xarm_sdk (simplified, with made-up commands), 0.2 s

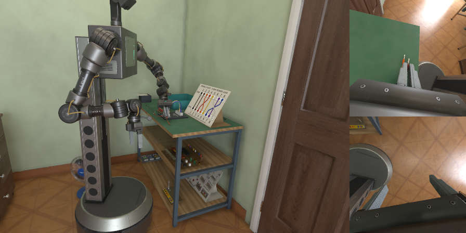R 224 -274 805, 11 -19 -98, 56 -80 22, 110. L 352 183 845, 25 -62 -74, -92 -39 2, 5. Base. Camera 459 -1265 1265, -3 96 -28, 100 5 5
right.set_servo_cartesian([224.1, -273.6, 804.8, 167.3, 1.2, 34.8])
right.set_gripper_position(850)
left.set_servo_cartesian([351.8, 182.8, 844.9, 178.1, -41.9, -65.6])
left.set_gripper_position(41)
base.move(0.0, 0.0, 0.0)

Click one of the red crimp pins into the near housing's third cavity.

right.set_servo_cartesian([224.3, -273.8, 804.7, 167.3, 1.2, 34.9])
left.set_servo_cartesian([364.6, 185.6, 894.2, 175.7, -38.8, -68.0])
left.set_gripper_position(1)
